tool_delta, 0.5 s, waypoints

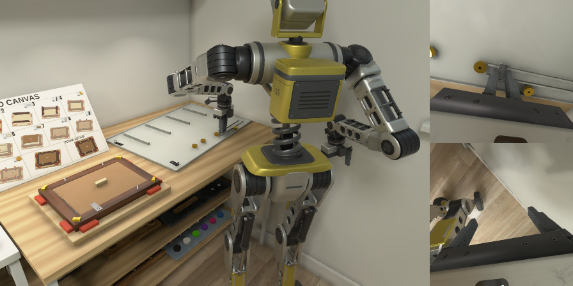R 536 652 1072, 20 98 3, 93 -20 30, 110. L 61 612 1325, 0 100 0, 56 0 83, 17. Base. Camera 637, 2 46 89, 100 -4 0

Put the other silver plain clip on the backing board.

R500500500500500500500 L500500452500500500483 B500500500
